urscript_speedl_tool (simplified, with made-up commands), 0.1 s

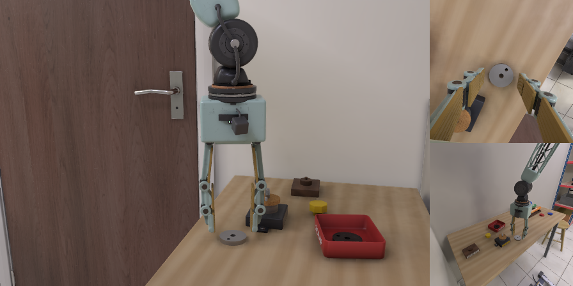R 31 344 811, 0 100 0, -100 0 0, 70. Camera 391, 0 23 97, 100 1 0

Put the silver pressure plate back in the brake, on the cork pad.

speedl(in_tool([0.000, -0.001, 0.000, 0.00, 0.00, 0.00]), a=5)
rq_move(153)
